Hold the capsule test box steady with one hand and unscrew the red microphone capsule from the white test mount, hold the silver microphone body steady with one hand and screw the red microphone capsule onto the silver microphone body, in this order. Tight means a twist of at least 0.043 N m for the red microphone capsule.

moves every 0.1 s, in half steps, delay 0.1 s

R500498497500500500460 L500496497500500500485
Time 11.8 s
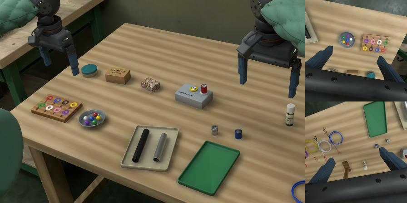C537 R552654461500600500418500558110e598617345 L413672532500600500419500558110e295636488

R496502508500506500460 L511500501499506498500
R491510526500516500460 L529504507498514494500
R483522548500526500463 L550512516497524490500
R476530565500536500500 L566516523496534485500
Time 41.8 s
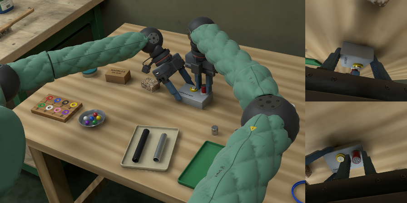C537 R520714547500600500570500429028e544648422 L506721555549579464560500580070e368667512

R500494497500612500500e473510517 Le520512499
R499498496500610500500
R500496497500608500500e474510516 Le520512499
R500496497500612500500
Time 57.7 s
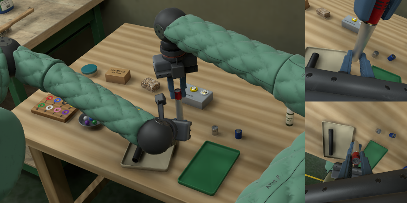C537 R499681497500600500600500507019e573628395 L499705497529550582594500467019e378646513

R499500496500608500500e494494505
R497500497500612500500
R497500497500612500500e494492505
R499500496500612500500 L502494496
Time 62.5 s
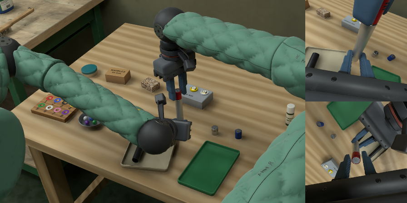C537 R499680497500600500429500429028e571614393 L499704497529550582594500467019e378646513

R500496497500390500500e502536512
R500498497500390500500e501530510
R500498497500390500500
R500498497500390500500e501532510
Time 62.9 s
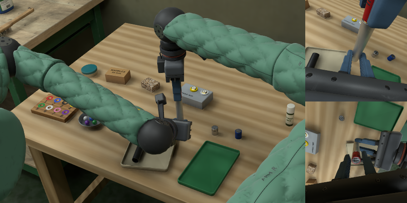C537 R499680497500600500505500400028e572620394 L499704497529550582594500467019e378646513

R500498497500390500500
R500498497500390500500e499526508
R500498497500388500500
R500496497500392500500e498526510
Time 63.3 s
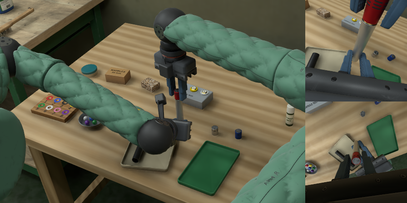C537 R499681497500600500578500437028e573624394 L499704497529550582594500467019e378646513

R500498497500398500500
R500496497500436500500
R500496497500478500500
hold
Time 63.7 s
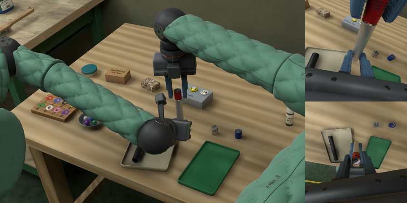C537 R499680497500600500600499492028e573628395 L499704497529550582594500467019e378646513

R500498497501500502488
hold
R500498497500502500500
hold
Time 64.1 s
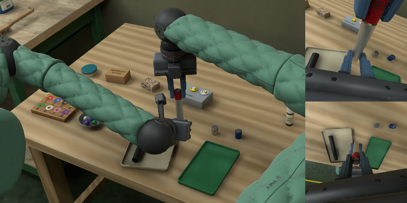C537 R499680497500600500600500492020e573628395 L499704497529550582594500467019e378646513

R499496496500508500500
R499496496500546500496e495496504
R500496497500588500500
R500496497500608500500e492490506
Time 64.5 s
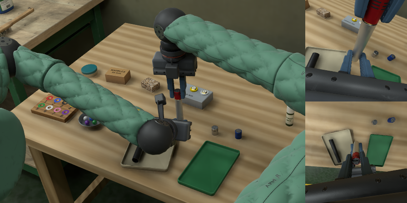C537 R499681497500600500595500467019e573627395 L499704497529550582594500467019e378646513

R500496497500608500500
R500496497500608500500e492492506
R500498497500610500500
R499496496500608500500e494488502
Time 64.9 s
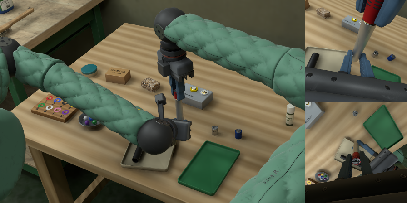C537 R499681497500600500549499413019e572623394 L499704497529550582594500467019e378646513

R497496497501610502500
R499496498500612500500e491486505
R500496497500610500500
R499496498500610500500e491486505
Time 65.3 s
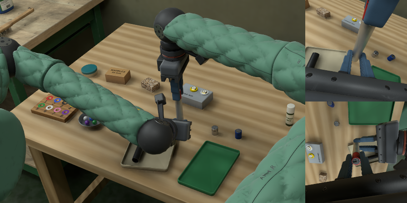C537 R499681497500600499468499405019e571618394 L499704497529550582594499467019e378646513

R500496497500612500500
R500496497502612499500e490480503
R500496497503608500500
R499496498501608502500e490486506
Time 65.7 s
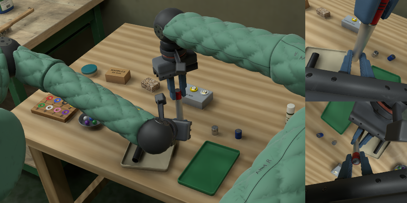C537 R499681497501600500405500470019e570612393 L499704497529550581594499467019e378646513

R500496497500610500500
R500496497500608500500e485480507
R500496497501612502500
R500496497500608500500e484478506
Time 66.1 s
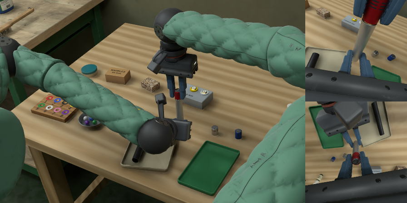C537 R499681497500600500414500551019e568606392 L499704497529550581594500467019e378646513

R500496497500610500500
R499496498502610499500e481478508 L500496497502500499500
R500496497502610499500e480474507
R500496497500610500500e477472506
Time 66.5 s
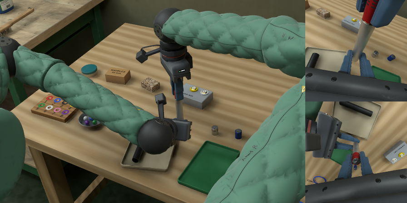C537 R499681497500600499480501598019e565599392 L499704497529550582594500467019e378646513

R500496497501602502510
R500496497502562499509
R500496497500522500500
hold
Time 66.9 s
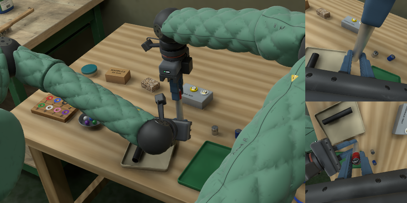C537 R499680497500600500538500593028e561591391 L499704497529550582594500467019e378646513

R503496497500492500500
R502496496500454500500e506526510
R500498497500412500500
R499498498501392502500e519552513
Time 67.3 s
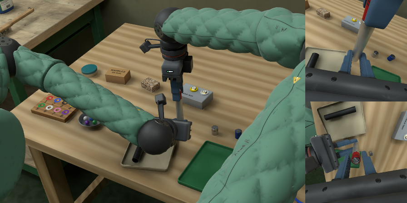C537 R499680497500600499525501597028e561593391 L499704497529550582594500467019e378646513

R500498497501392502500
R499496496500390500500e516548513
R500496497500390500500
R500496497500390500500e510544512
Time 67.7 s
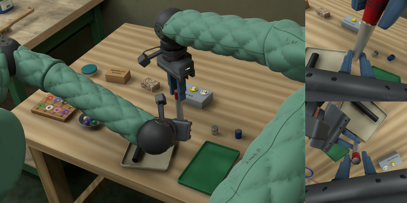C537 R499680497500600500437500577028e566601392 L499704497529550582594500467019e378646513

R502500496500390500500
R500496497500390500500e507542512
R500498497500392500500
R500496497500390500500e505538512
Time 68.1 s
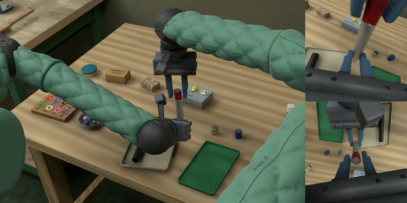C537 R499680497500600500400500505028e569609393 L499704497529550582594500467019e378646513

R500498497500388500500
R500496497500390500500e503536510
R500498497500390500500
R500498497500392500500e503536510
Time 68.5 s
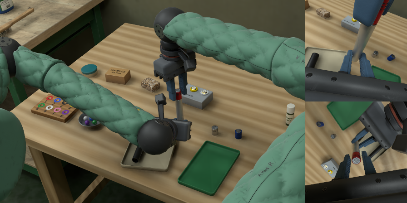C537 R499680497500600500430500429028e571615393 L499704497529550582594500467019e378646513

R500498497500390500500e502530509
R500496497501390502500
R499496496500390500500e501532510
R500498497500390500500 L500496497
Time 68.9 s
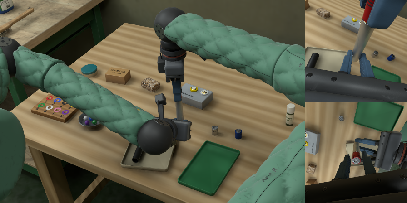C537 R499680497500600500505500400028e572621394 L499704497529550582594500467019e378646513

R499498498500390500500e497530513
R500498497500392500500
R500494497500390500500e498526510
R500498497501390502500e500520506
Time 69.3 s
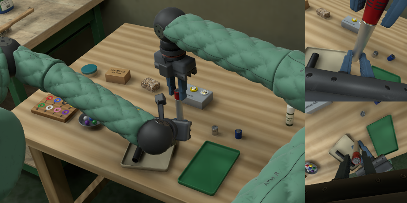C537 R499680497500600499577500437028e573625395 L499704497529550582594500467019e378646513

R500498497501396502500
R500496497500438500500
R500496497500478500500
hold
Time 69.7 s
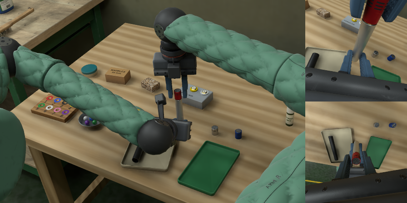C537 R499680497500600500600500492028e573628395 L499704497529550582594500467019e378646513

hold
R500498497500500500488
hold
hold
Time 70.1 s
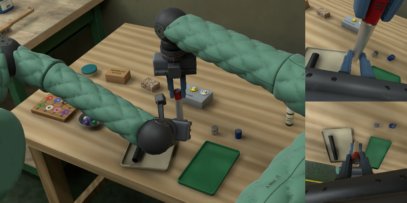C537 R499681497500600500600500492019e573628395 L499704497529550582594500467019e378646513

hold
R499496496500508500496
R499496496500548500500
R500498497500588500500e495494504
R500498497500606500500
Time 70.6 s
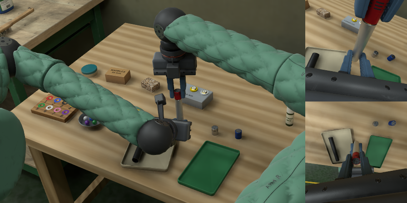C537 R499680497500600500597500477019e573628395 L499704497529550582594499467019e378646513

R499496496500610500500e492490506
R499498496500612500500
R500498497500608500500e492492506
R500498497500608500500
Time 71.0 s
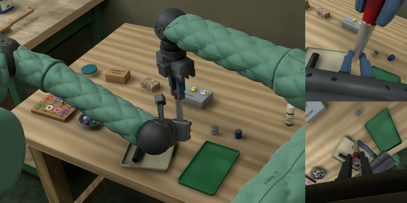C537 R499681497500600500549500413019e573624394 L499704497529550582594499467019e378646513

R499498496500610500500e493488504
R499498496500610500500
R500496497500610500500e493486504
R500498497501608502500
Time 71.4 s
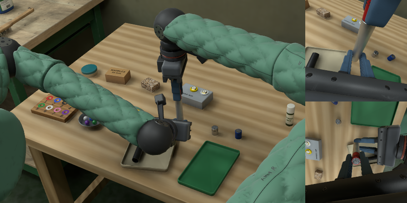C537 R499681497500600500468500405019e572619394 L499705497529550582594499467019e378647513

R500498497500608500500e491488505
R500498497500608500500
R499496498500612500500e488480505
R500498497500610500500
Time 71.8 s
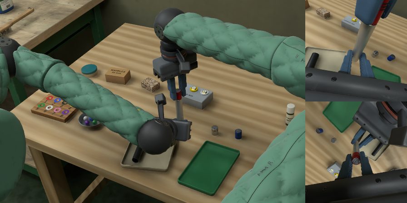C537 R499681497500600500409500460019e570613393 L499704497529550582594499467019e378646513

R500496497500608500500e490486506
R500498497500608500500e487482506
R500496497500608500500
R499498498502612499500e484478506
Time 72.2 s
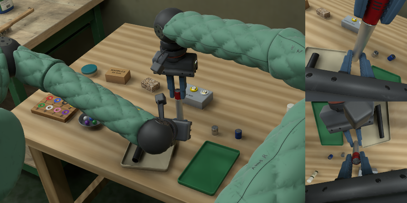C537 R499681497500600499409500540019e568607392 L499704497529550582594500467019e378646513

R500498497502610499500
R500496497501610502500e484478506
R500496497501610502500
R500496497502608499500e480476507
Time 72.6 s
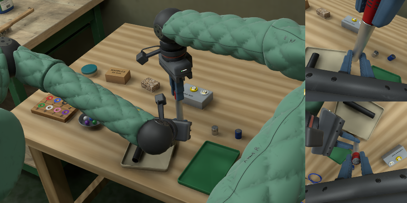C537 R499681497500600499470501595019e565599392 L499704497529550582594500467019e378646513

R500498497502602499510
R500498497500566500509e484488508
hold
hold
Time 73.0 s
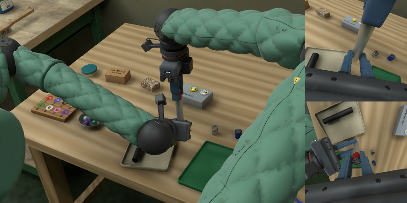C537 R499681497500600500537501593029e561592391 L499704497529550582594500467019e378646513

R502496496500492500500
R500496497500454500500
R500496497500412500500e516546513
R500498497500392500500
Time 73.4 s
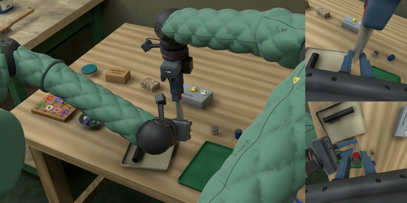C537 R499681497500600499525501597028e562594391 L499704497529550582594500467019e378646513

R500498497501388502500e517550511
R500498497501390502500
R500496497500390500500e513546513
R500496497500388500500
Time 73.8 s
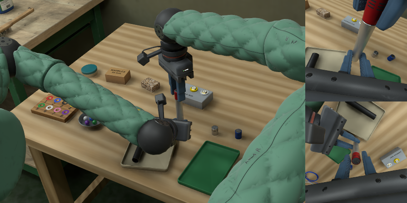C537 R499681497500600500446500584028e566602392 L499704497529550582594500467019e378646513

R499498496500390500500e509546514
R500498497500392500500e506538510
R499496498500388500500
R500496497500388500500e506540510
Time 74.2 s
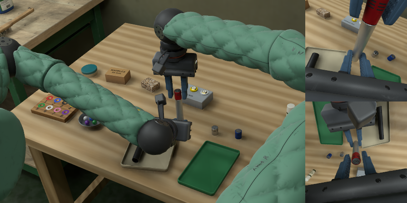C537 R499681497500600500401500516028e569609393 L499704497529550582594500467019e378646513

R500500497500390500500
R500496497500392500500e503534510
R500498497500392500500
R500496497501388502500e504532507
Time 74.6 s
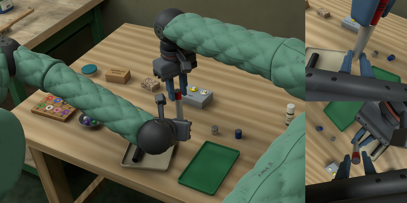C537 R499681497500600499422500437028e571616393 L499704497529550582594500467019e378646513

R502498496500390500500
R500496497500390500500e501532510
R500498497500392500500
R500498497500390500500e499532511
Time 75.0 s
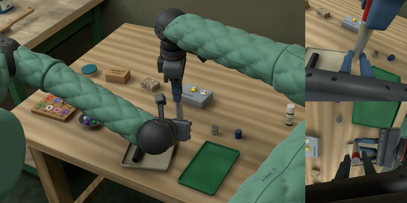C537 R499681497500600499495499400028e572621394 L499704497529550582594500467019e378646513

R500498497501388502500
R500496497501390502500e499526508
R500496497500390500500
R499496496500388500500e496524511
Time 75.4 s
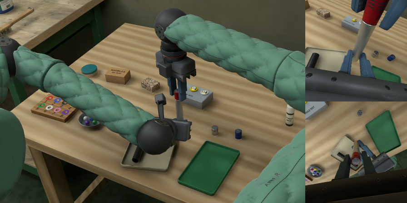C537 R499681497500600500563500422028e573625394 L499704497529550582594500467019e378646513

R499498496500400500500
R500496497502438499500
hold
hold
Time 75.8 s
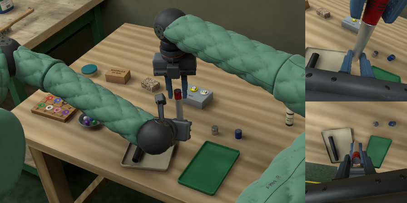C537 R499681497500600500600499490028e573629395 L499704497529550582594500467019e378646513

R500498497501500502488
hold
hold
R500496497
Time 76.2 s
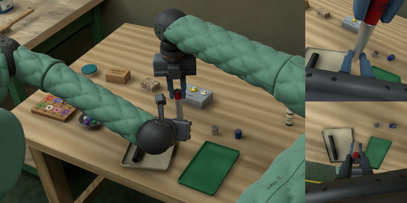C537 R499681497500600500600500492020e573629395 L499704497529550582594500467019e378646513

R500496497500508500500
R500496497500548500496e492498509
R500496497500588500500
R500496497500606500500e492490506
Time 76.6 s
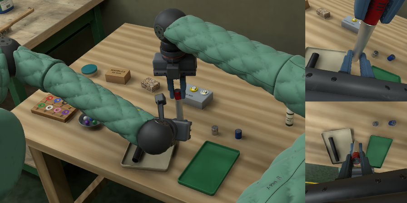C537 R499681497500600500597500477020e573628395 L499704497529550582594500467019e378646513

R500496497500608500500
R500496497500612500500e491490508
R500496497500608500500e493486504
R500496497500608500500
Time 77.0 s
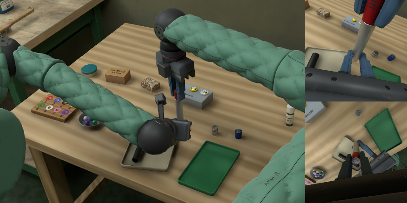C537 R499681497500600500549500413019e573624394 L499704497529550582594500467019e378646513

R500496497500608500500e492492506
R500496497500610500500e491484505
R500496497500610500500
R500496497500610500500e493488504
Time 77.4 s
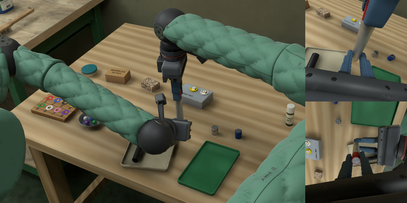C537 R499681497500600500468500405019e572619394 L499704497529550582594500467019e378646513

R500496497500612500500
R500496497500608500500e491486505
R500496497500608500500
R499496496500610500500e490482503
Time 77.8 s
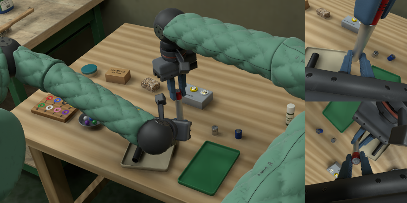C537 R499681497500600500408500460019e570614393 L499704497529550582594500467019e378646513

R499496496501610502500
R500496497500608500500e488482505
R500496497500610500500
R500496497500610500500e485480507
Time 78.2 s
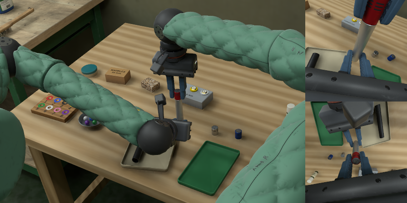C537 R499681497500600500409500541019e568607392 L499704497529550582594500467019e378646513

R499496496500610500500
R500496497500610500500e481474505
R500496497500610500500
R500494497502610499500
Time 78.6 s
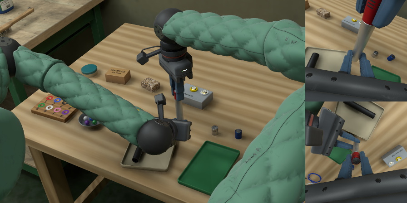C537 R499681497500600499469501595019e565600392 L499704497529550582594500467019e378646513

R500496497502600499500e480476507
R500496497500564500500
R500496497500524500500
hold
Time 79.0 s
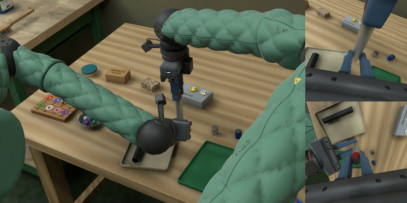C537 R499681497500600500537500593019e562593391 L499704497529550582594499467019e378646513

hold
R500496497500500500510
R499496496500500500509
hold
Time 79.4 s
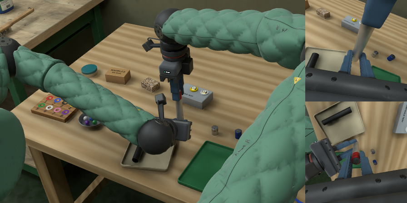C537 R499681497500600500539500592021e562593391 L499704497529550582594500467019e378646513

R500496497
R502496499500492500500
R500498497500454500500
R500498497501412502500e515542511
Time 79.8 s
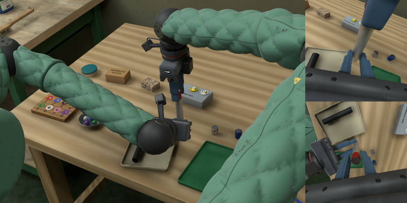C537 R499681497500600499533500595028e562593391 L499704497529550582594500467019e378646513

R500498497501394502500
R500496497500394500500
R500498497500392500500e513548513
R500498497500392500500
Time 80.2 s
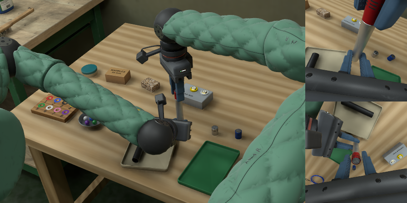C537 R499681497500600500456500590028e566601392 L499704497529550582594500467019e378646513

R500496497500392500500e510544512
R500498497500394500500
R500498497500392500500e506542513
R499498496500392500500
